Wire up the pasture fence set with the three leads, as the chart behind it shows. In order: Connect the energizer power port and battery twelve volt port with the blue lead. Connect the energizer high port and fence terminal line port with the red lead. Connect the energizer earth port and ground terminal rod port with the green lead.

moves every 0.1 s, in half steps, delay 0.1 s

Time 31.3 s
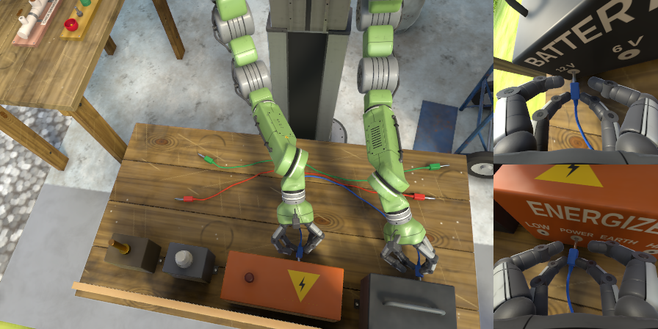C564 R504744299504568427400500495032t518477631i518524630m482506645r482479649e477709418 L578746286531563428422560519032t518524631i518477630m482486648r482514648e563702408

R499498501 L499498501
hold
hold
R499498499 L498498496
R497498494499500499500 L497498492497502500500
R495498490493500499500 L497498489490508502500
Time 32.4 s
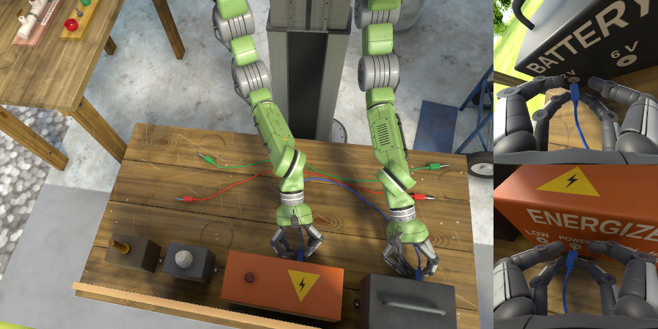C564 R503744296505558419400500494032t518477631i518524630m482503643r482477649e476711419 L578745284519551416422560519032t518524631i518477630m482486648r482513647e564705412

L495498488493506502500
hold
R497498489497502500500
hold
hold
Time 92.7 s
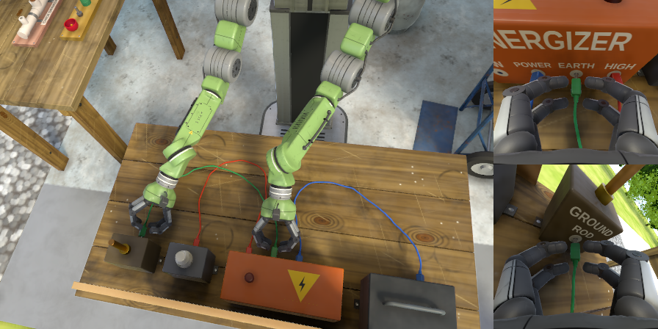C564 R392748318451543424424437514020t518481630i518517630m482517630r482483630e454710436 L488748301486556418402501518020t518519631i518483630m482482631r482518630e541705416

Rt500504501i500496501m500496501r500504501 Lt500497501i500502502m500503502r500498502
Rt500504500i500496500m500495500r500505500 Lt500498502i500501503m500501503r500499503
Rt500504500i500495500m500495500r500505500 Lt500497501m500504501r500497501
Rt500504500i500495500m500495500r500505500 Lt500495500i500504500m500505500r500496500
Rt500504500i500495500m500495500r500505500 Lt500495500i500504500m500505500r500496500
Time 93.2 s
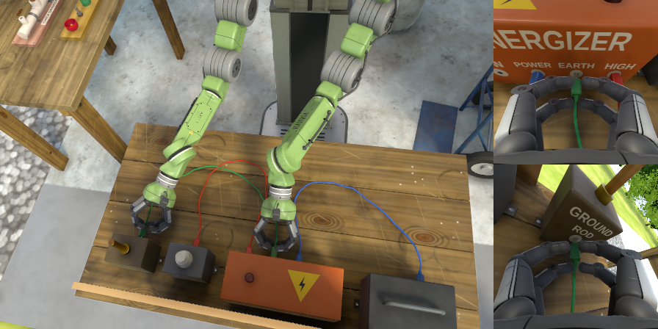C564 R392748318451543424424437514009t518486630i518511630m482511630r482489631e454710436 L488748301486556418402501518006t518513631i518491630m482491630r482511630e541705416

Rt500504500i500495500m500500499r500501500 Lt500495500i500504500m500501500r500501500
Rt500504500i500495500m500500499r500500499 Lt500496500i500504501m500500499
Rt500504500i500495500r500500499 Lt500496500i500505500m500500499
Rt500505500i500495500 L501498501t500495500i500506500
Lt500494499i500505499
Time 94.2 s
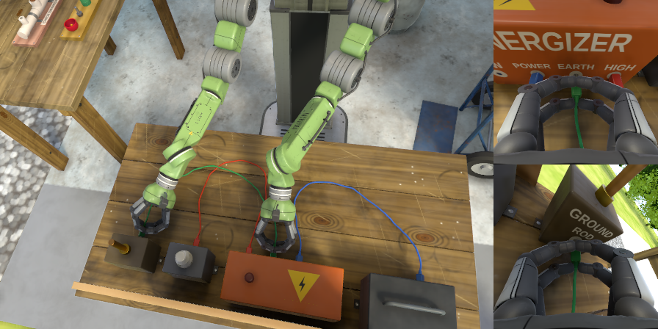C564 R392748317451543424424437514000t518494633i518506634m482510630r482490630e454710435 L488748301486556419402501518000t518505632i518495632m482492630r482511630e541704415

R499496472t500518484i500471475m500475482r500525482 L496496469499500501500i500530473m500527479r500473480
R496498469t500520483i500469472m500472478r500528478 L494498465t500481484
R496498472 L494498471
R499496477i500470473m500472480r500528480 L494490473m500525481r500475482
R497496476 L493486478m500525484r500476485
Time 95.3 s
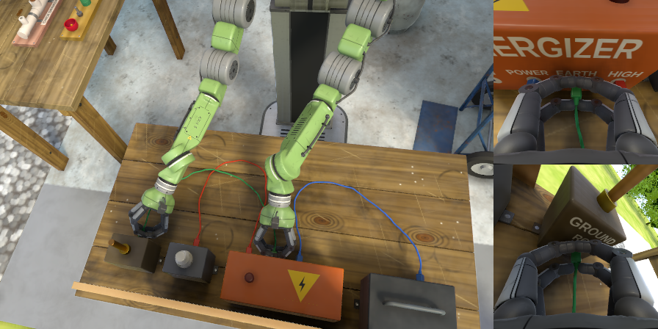C564 R392748314451544425423437514000t518495631i518504632m482510630r482490629e453708430 L487749297486557419402501518000t518505631i518496632m482494627r482509627e538701410

R504498514 L503488511m500525483r500476484
R505498512 L503488511m500525482
R503498511m500471477 Lm500525481r500475482
Rr500527477
Lm500525480r500475481
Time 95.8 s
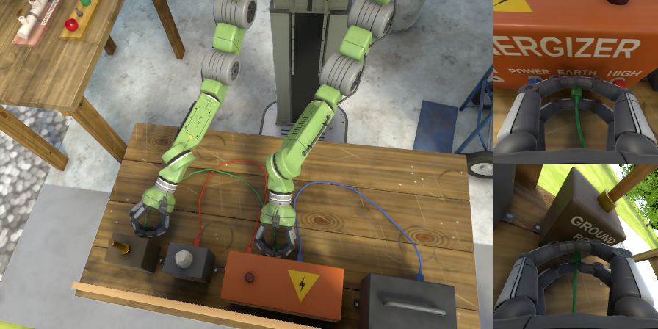C564 R392748315451543424424437513000t518495631i518504632m482510631r482491631e454709433 L488748298486556419402500517000t518505631i518496632m482494629r482509629e540703413

hold
R503494506500500500500 L503496506
hold
hold
hold
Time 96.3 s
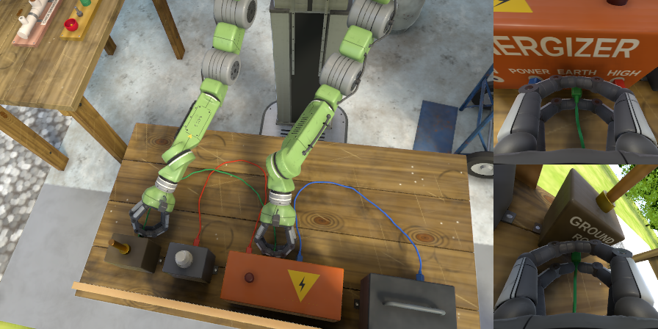C564 R392748315451543424424437514000t518495631i518504632m482510631r482491631e454709433 L488748298486556418402500518000t518505631i518496632m482494629r482509629e540703413

R502498507
Rt500518486i500472476m500474479r500526479 Lt500483486i500528476m500523482r500476483
Rt500504496i500489491m500488492r500511492 Lt500497497i500511492m500508496r500490496
Rt500482505i500517504m500513504r500486504 Lt500520506i500483505m500483507r500515507
Rt500469507i500533507m500527507r500472507 Lt500527506i500467506m500469508r500528508
Rt500476507i500533507m500532507r500468507 Lt500526505i500467506m500466507r500531507
Rt500484502i500521503m500519503r500481503 Lt500515501m500480503r500518503
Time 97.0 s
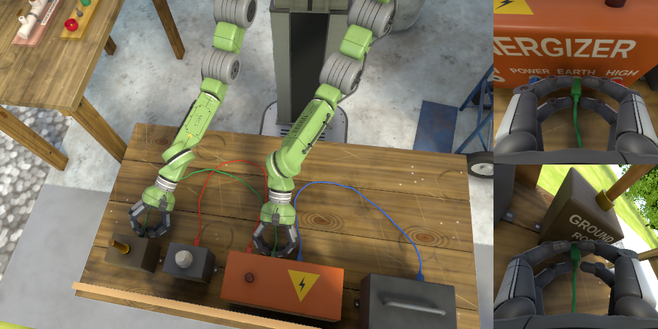C564 R392748316451543424424437514022t518479636i518517635m482519635r482480635e454709433 L488748298485556418402500518023t518521636i518483636m482481635r482521635e540703414

Rm500507500r500494500 Lm500493500
Rt500496500 Lr500501500
Lm500501500r500499500
hold
R503492506 L502494504t500501501
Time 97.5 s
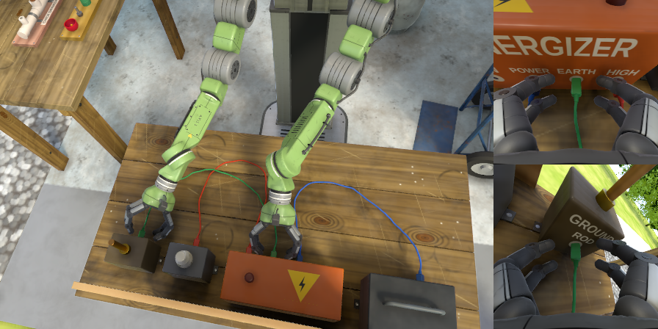C564 R392748315451543424424437514059t518462638i518537638m482538638r482462638e454709433 L488748298486556418402500518058t518536637i518462638m482462638r482538638e540703413

R506482514 L502484510
R511468524500502497500 L504474517t500501501
R512452535498506493500 L510460525500498500500
R508442542498514487500 L516450533503496500500
R495448547496524478500 L526444540506494500500
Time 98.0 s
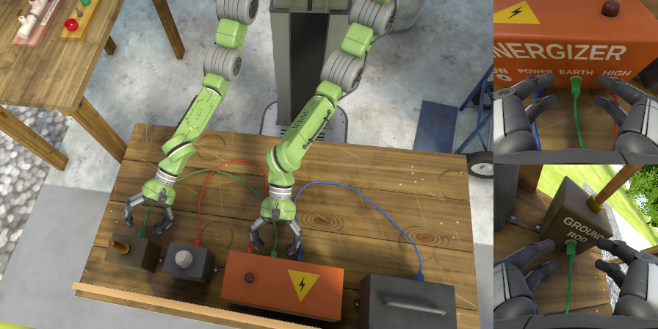C564 R394742320451544425422439515059t518462638i518537638m482538638r482462638e456710438 L488743301486556418401500517059t518538638i518462638m482462638r482538638e541704417

R483456549494532468500 L538446545511490499500
R476464551494536462500 L549454547514486499500
R474466549494536462500 L552460544514484499500
R476468548492536464500 L549466541513484498500
R478472542494532468500 L541470535511488499500
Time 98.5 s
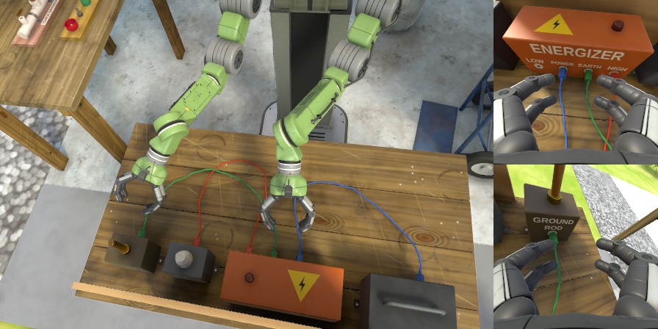C564 R389731333446556437416464541059t518462638i518537638m482538638r482462638e456708442 L499730313493564423400499508060t518538638i518462638m482462638r482538638e546703424

R483480531497524476500 L530480524508492500500
R491488519499514486500 L519488515506494500500
R498494509
hold
hold
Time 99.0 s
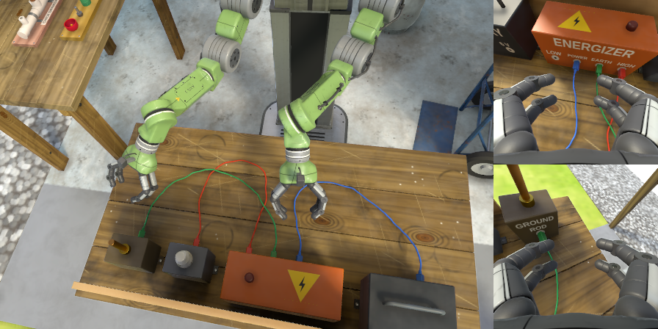C564 R385726341446564445420482557059t518462638i518537638m482538638r482462638e454705441 L505726319499568427400499501060t518538638i518462638m482462638r482538638e548702427

hold
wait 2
R503498500 L503498500
R503498497
hold
hold
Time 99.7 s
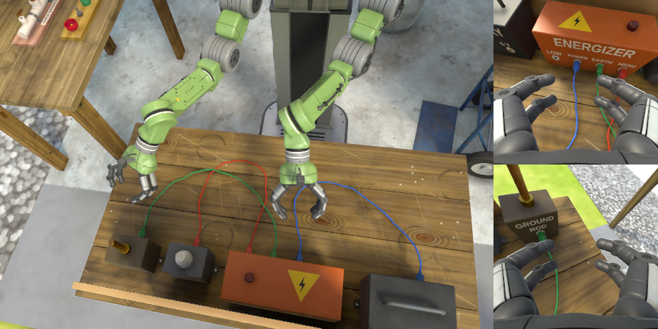C564 R385727340446564445420482557059t518462638i518537638m482538638r482462638e454705441 L505726319499569427400499501060t518538638i518462638m482462638r482538638e548702426

hold
hold
hold
hold
hold
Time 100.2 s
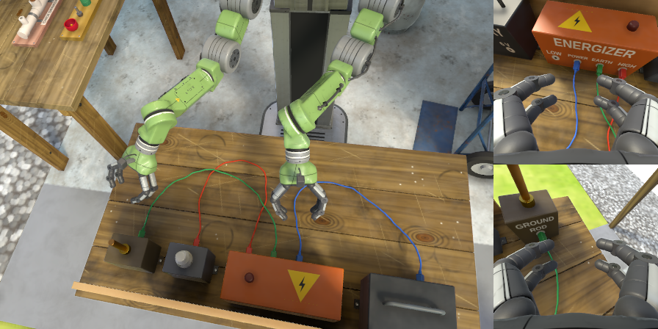C564 R385727340446564445420482557059t518462638i518537638m482538638r482462638e454705441 L505726319499569427400499501060t518538638i518462638m482462638r482538638e548702426

hold
hold
hold
hold
hold
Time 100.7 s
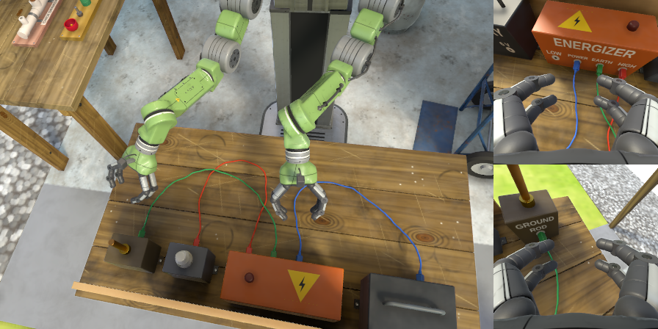C564 R385727340446564445420482557059t518462638i518537638m482538638r482462638e454705441 L505726319499569427400499501060t518538638i518462638m482462638r482538638e548702426

done
